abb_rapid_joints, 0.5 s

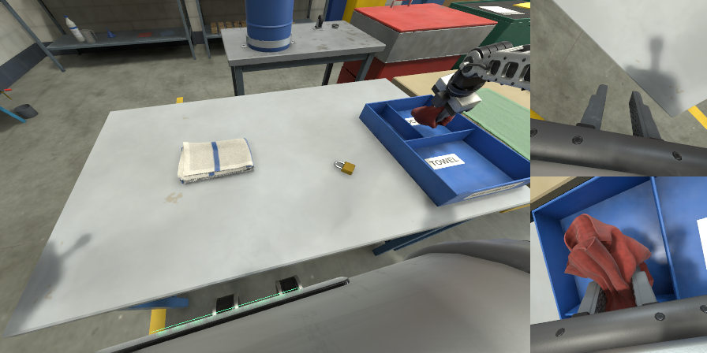R joints 98 66 -123 45 -88 54 -102, 477 -705 93, 22 -39 -89, -97 4 -26, 30. L joints 62 96 -62 120 79 -83 -37, 351 454 149, 18 17 -97, -86 -45 -24, 31. Torso joints 409. Base. Head -14 54. Camera 111 -18 452, 57 -14 -81, -24 -97 0
T_ROB_R: MoveAbsJ [97.5,66.1,-122.6,44.5,-87.6,53.7,-101.8], vmax, fine, tool0;
T_ROB_R: g_MoveTo 29.5;
T_ROB_L: MoveAbsJ [62.3,96.0,-62.3,119.6,79.4,-83.2,-36.9], vmax, fine, tool0;
T_ROB_L: g_MoveTo 30.6;
Set_torso [408.6];
Set_base [0.0,0.0,0.0];
Set_head [-14.1,54.0];

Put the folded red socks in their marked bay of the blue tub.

T_ROB_R: MoveAbsJ [82.8,59.5,-118.9,31.9,-78.5,46.2,-107.3], vmax, fine, tool0;
T_ROB_R: g_MoveTo 47.5;
